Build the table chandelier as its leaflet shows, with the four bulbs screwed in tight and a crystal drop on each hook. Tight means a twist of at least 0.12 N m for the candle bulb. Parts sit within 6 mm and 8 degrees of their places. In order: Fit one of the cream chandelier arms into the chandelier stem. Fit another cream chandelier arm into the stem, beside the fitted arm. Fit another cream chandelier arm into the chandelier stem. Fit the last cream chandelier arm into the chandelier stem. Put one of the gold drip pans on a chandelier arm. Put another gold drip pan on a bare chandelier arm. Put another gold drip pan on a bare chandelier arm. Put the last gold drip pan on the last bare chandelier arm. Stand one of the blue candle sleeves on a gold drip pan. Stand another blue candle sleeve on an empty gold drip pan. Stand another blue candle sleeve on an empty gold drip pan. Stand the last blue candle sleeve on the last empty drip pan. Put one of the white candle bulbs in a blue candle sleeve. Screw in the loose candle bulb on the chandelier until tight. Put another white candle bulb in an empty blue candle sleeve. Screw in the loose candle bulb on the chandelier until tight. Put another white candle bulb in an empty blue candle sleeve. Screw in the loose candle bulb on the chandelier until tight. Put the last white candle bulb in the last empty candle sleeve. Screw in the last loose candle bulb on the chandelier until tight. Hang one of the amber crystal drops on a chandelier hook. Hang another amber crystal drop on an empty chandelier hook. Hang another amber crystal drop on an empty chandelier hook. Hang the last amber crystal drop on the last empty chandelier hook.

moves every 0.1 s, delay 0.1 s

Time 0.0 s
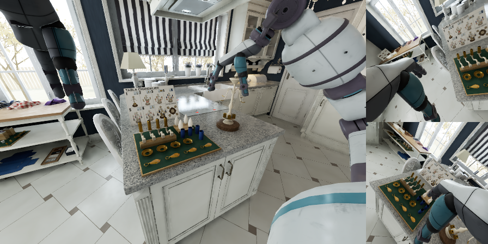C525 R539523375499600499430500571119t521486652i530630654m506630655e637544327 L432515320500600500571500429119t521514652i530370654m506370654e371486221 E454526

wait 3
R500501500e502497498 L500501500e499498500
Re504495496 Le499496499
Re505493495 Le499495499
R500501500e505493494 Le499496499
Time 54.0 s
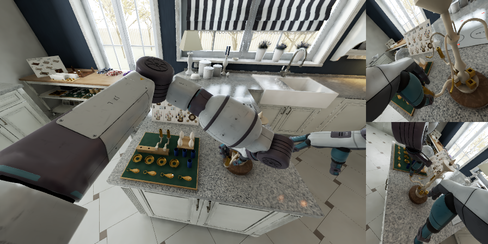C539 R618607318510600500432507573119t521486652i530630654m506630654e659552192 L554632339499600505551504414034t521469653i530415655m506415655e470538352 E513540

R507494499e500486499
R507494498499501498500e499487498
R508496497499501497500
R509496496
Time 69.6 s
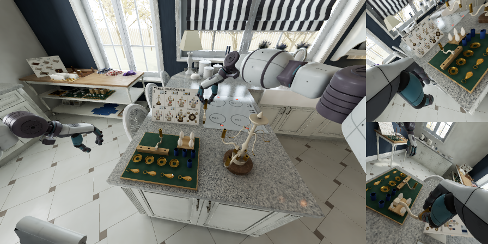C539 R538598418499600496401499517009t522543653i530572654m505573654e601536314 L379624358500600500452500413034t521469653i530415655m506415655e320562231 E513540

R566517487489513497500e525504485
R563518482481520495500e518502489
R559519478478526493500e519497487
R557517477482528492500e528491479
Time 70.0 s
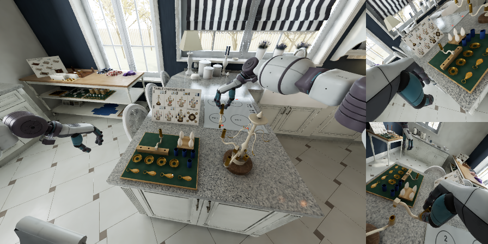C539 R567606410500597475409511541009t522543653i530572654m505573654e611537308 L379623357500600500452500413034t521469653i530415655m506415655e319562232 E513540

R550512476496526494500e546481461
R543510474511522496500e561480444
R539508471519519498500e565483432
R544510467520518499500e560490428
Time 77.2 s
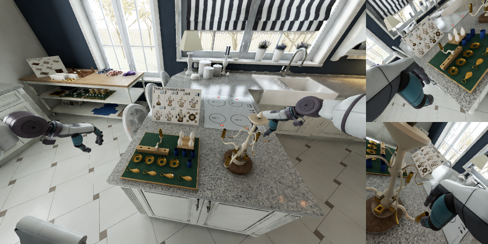C539 R606622379500600503439498579033t521531653i530585654m506585654e651532255 L379624358500600500452500413034t521469653i530415655m506415655e320562232 E513540

R469473519e488483521
R459470521e484478526
R448468520500497500500e481477529
R441472517500494500500e479481531
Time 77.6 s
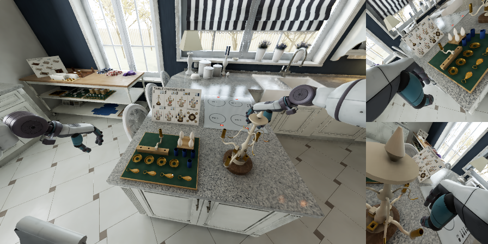C539 R593611387500600503439498579033t521531654i530585654m506585654e646524265 L379623358500600500452500413034t521469653i530415655m506415655e319562232 E513540

R435480512500492500500e477484532
R433487509500492499500e475487533
R431496506500491499500e474492534
R430503505500489499500e472497535
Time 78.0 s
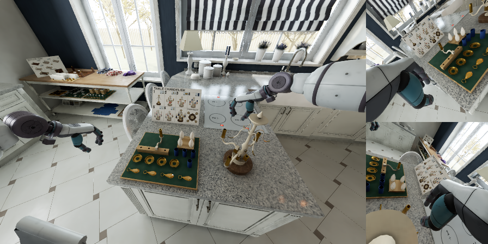C539 R567603392501600502431499572033t521531654i530585654m506585654e636519279 L379624358500600500452500413034t521469653i530415655m506415655e319562232 E513540

R430509504500488500500e470501537
R431510506500488500500e467503537
R432515506500488500500e465509538
R433516507500488500500e463513537
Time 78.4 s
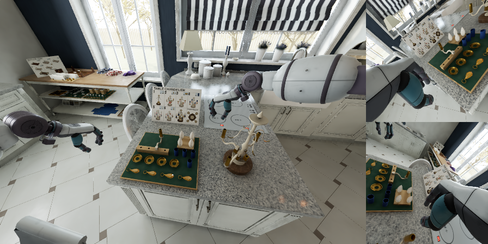C539 R539607394501600502420500560033t521531653i530585654m506585654e623520294 L379624358500600500452500413034t521469653i530415655m506415655e319562232 E513540

R433518507500487500500e461517537
R433520506500487500500e458521536
R434521507500487500500e456524534
R434519509500488501500e454525532
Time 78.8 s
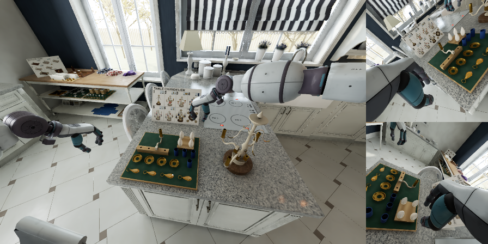C539 R512615398502600501410501544033t521531653i530585654m506585654e606528309 L379624358500600500452500413034t521469653i530415655m506415655e319562232 E513540

R434523508499489501500e451529531
R435525507499489501500e449530528
R435522509500490501500e446528524
R436523508500490501500e444529521
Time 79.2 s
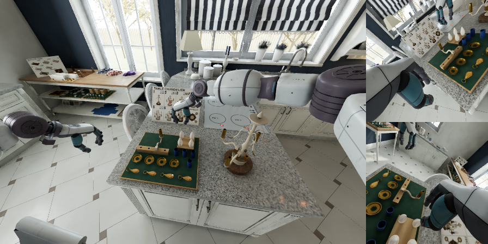C539 R485623402501600500404501529033t521531654i530585654m506585654e585539322 L379623358500600500452500413034t521469653i530415655m506415655e319562232 E513540

R440523507500492501500e445528517
R448521506501494500500e450523512
R460517505501496500500e460518508
R471515503501497500500e471514505
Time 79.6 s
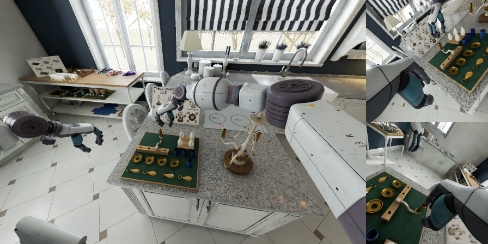C539 R461633405500600499402500518033t521531653i530585654m506585654e565550328 L379624358500600500452500413034t521469653i530415655m506415655e320562232 E513540

R485509502
hold
hold
hold
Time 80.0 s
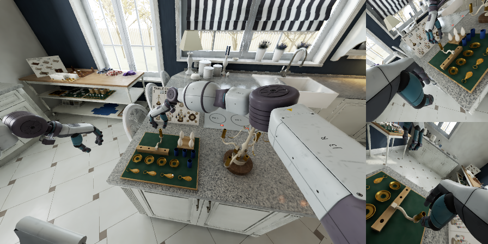C539 R456635406500600500401500517033t521531653i530585654m506585654e560551329 L379623358500600500452500413034t521469653i530415655m506415655e319562232 E513540

hold
hold
hold
hold
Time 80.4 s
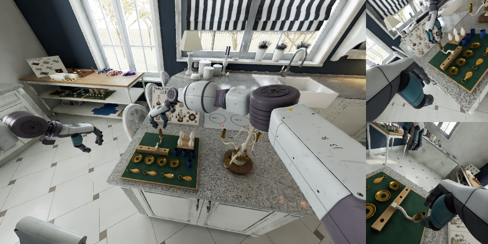C539 R456635406500600500401500517033t521531653i530585654m506585654e561551329 L379624358500600500452500413034t521469653i530415655m506415655e320562232 E513540

R499508500
R498516500
R498522499
R499520500
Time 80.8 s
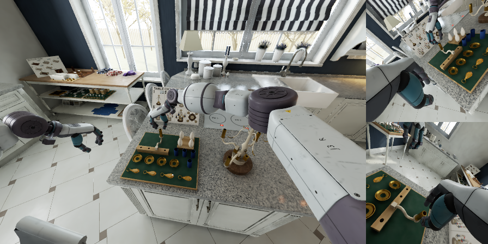C539 R456639406500600500401500517033t521531653i530585654m506585654e559555329 L379624358500600500452500413034t521469653i530415655m506415655e319562232 E513540

R500518500
R500518500e496509499
R501511500
R500504500
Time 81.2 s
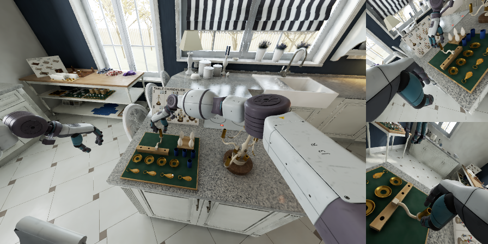C539 R456647406500600500401500517033t521531653i530585654m506585654e558559328 L379623357500600500452500413034t521469653i530415655m506415655e319562232 E513540

hold
hold
hold
Rt500505499i500498500m500497500
Rt500509499i500494500m500494500
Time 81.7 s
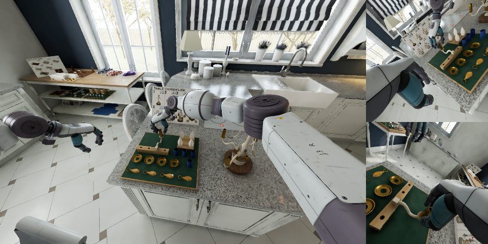C539 R456647406500600500401500517033t521531653i530585654m506585654e558559328 L379624358500600500452500413034t521469653i530415655m506415655e319562232 E513540

Rt500511500i500491500m500491500
Rt500509500i500489500m500490500
Rt501501500i500498500m500499500
Rt501510497i500494498m500497499
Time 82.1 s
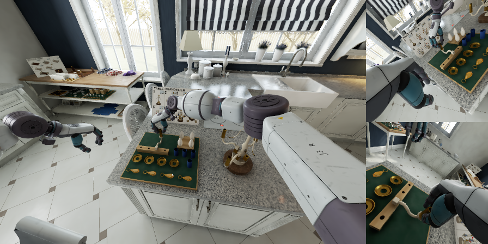C539 R456647406500600500401500517014t521541653i530575655m506576654e558559328 L379624358500600500452500413034t521469653i530415655m506415655e319562232 E513540

Rt503520492i500489495m500495497
Rt502522492i500487495m500493497
R500499500499500500500t501514495i499491497m500495498
R501497500498500500500i499490497m500494498
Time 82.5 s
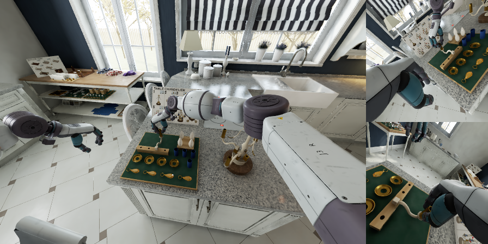C539 R456647406500600500401500517010t521545652i531574654m506576654e558559328 L379624358500600500452500413034t521469653i530415655m506415655e319562232 E513540

R501495500497500501500e499507499
R501493501497500501500t502516495i499488496e500509498
R501490501t502519493i499487495m501493497e501505499
R500485501t502521492i499486495e502495501
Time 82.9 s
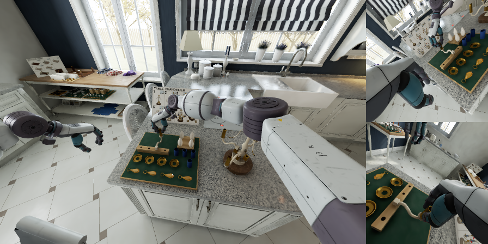C539 R456645406499600496401500517010t521544652i530574654m505575654e558562328 L379624358500600500452500413034t521469653i530415655m506415655e320562232 E513540

R500481500t502522492m501492497
R500478500i500485495
R500483499
R500491500499500500500
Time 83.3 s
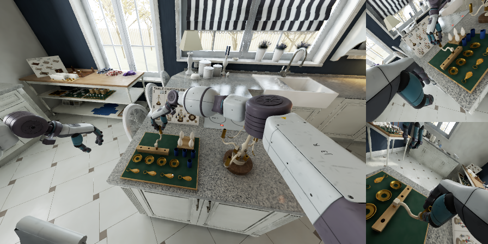C539 R456637406499600497401500517009t521544652i530573654m506575654e560557328 L379624358500600500452500413034t521469653i530415655m506415655e320562232 E513540

hold
hold
hold
R506494494
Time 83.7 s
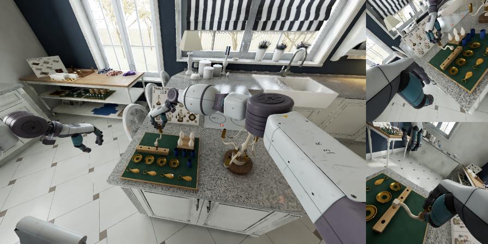C539 R456636406499600496401500517009t521544652i531573654m506575654e560557328 L379624358500600500452500413034t521469653i530415655m506415655e320562232 E513540

R514489487
R526483479e539480494
R534481473e548477491
R543477467e558474486
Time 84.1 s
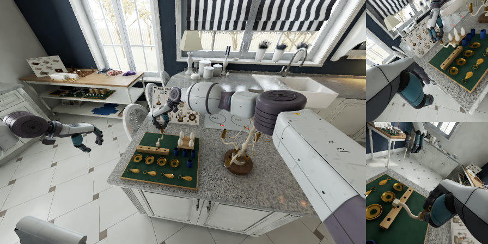C539 R463632399499600496401500517009t521544652i531573654m506575654e574550326 L379624358500600500452500413034t521469653i530415655m506415655e320562232 E513540

R549477462e562476480
R553475460e563475475
R553475461499500500500e561477471
R554477461e558481468
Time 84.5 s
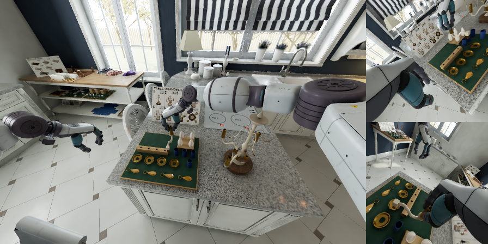C539 R482622384499600497401500517009t521544652i531573654m506575654e598540316 L379624358500600500452500413034t521469653i530415655m506415655e319562232 E513540

R554477461e556483465
R556476463e554484461
R556479463e552488459
R557479464e550490455
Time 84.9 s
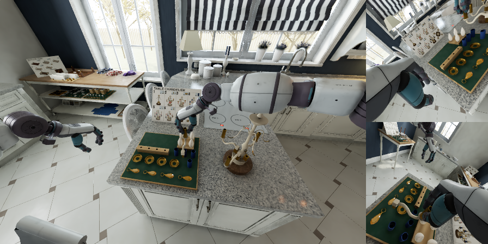C539 R506612367499600497402500517009t521544652i531573654m506575654e620533300 L379624358500600500452500413034t521469653i530415655m506415655e320562232 E513540

R558479465e548492452
R559479465e545494449
R559482466e543497447
R559482467499504499500e541497442
